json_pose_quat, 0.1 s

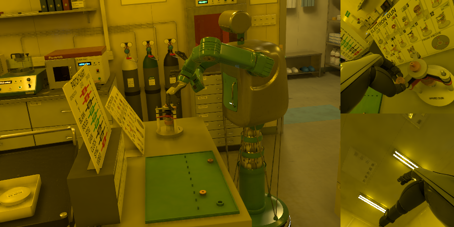R 376 -251 348, 93 0 36, -36 0 93, 96, tips 15 -12 123, 21 106 124, 4 106 125. L 469 54 168, 0 0 -100, -93 -36 0, 15, tips 16 -32 124, 24 -62 125, 5 -62 125. Base. Camera 850 1747 702, -20 -93 -31, -97 23 -8
{"right": {"position": [0.376, -0.251, 0.348], "rotation": [0.584, 0.398, 0.399, 0.584], "gripper": 0.096, "thumb": [0.015, -0.012, 0.123], "index": [0.021, 0.106, 0.124], "middle": [0.004, 0.106, 0.125]}, "left": {"position": [0.469, 0.054, 0.168], "rotation": [0.000, -0.825, 0.565, 0.001], "gripper": 0.015, "thumb": [0.016, -0.032, 0.124], "index": [0.024, -0.062, 0.125], "middle": [0.005, -0.062, 0.125]}, "base": [0.000, 0.000, 0.000]}

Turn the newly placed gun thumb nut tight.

{"right": {"position": [0.377, -0.251, 0.347], "rotation": [0.584, 0.399, 0.399, 0.584]}, "left": {"position": [0.470, 0.054, 0.169], "rotation": [-0.003, -0.693, 0.721, 0.003], "gripper": 0.000, "thumb": [0.018, -0.055, 0.115], "index": [0.022, -0.052, 0.121], "middle": [0.005, -0.051, 0.120]}}
